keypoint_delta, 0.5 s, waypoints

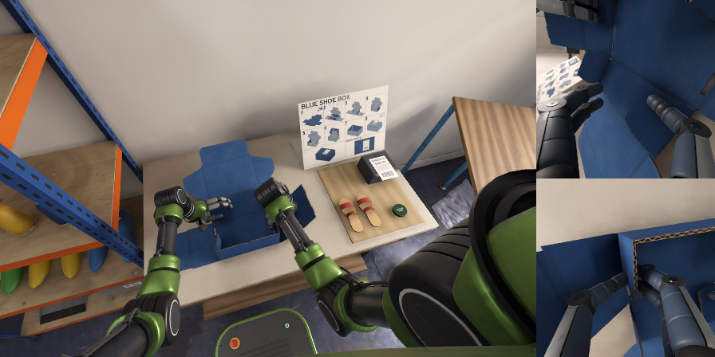R 32 871 380, -18 98 -6, -95 -19 -24, 0, tips 0 -3 141, 12 10 146, -12 10 146. L -170 860 432, 75 57 33, -52 82 -23, 60, tips 0 39 145, 12 -39 146, -12 -39 146. Base. Head -16 56. Camera 927, 0 83 56, 100 0 0

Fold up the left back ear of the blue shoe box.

R501510498502500497501500497t500517490i500479491m500479491 L470475480498504498502496502t500501500i500500500m500500500 B500500500 E505502
